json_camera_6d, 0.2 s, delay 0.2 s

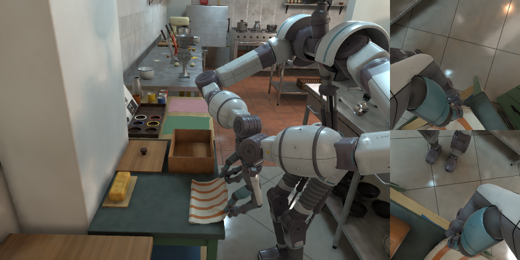R 125 192 1191, -69 64 32, 72 63 28, 0, tips 20 47 154, 32 61 155, 6 61 155. L 126 282 999, -70 64 32, -72 -63 -29, 0, tips 22 -46 154, 30 -63 155, 7 -59 154. Camera 727, 2 -90 -43
{"right": {"position": [0.125, 0.192, 1.191], "rotation": [0.019, -0.426, 0.904, 0.719, 0.634, 0.284], "gripper": 0.000, "thumb": [0.020, 0.047, 0.154], "index": [0.032, 0.061, 0.155], "middle": [0.006, 0.061, 0.155]}, "left": {"position": [0.126, 0.282, 0.999], "rotation": [-0.013, 0.427, -0.904, -0.718, -0.633, -0.289], "gripper": 0.000, "thumb": [0.022, -0.046, 0.154], "index": [0.030, -0.063, 0.155], "middle": [0.007, -0.059, 0.154]}}

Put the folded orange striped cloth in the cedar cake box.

{"right": {"position": [0.136, 0.154, 1.172], "rotation": [0.023, -0.423, 0.906, 0.782, 0.573, 0.247], "gripper": 0.000, "thumb": [0.025, 0.078, 0.140], "index": [0.028, 0.041, 0.145], "middle": [0.007, 0.050, 0.149]}, "left": {"position": [0.136, 0.243, 0.980], "rotation": [-0.014, 0.430, -0.903, -0.775, -0.575, -0.262], "gripper": 0.000, "thumb": [0.025, -0.078, 0.141], "index": [0.028, -0.041, 0.145], "middle": [0.007, -0.050, 0.149]}}
